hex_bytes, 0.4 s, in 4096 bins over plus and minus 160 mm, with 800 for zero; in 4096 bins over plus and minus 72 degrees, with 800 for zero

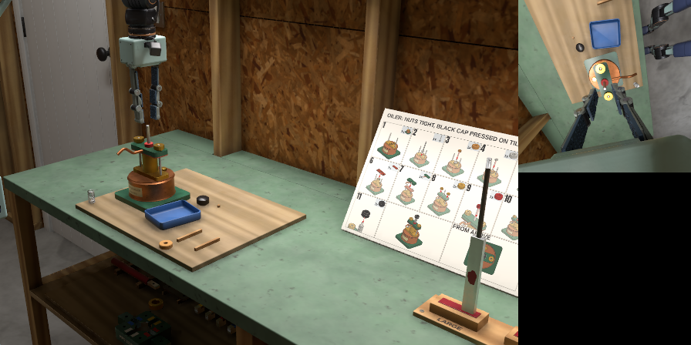R -276 409 1477, -1 100 0, -70 -1 -71, 34. Base. Camera 650, 0 36 93, 100 0 0

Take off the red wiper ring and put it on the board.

805801A32800800800C19800800800
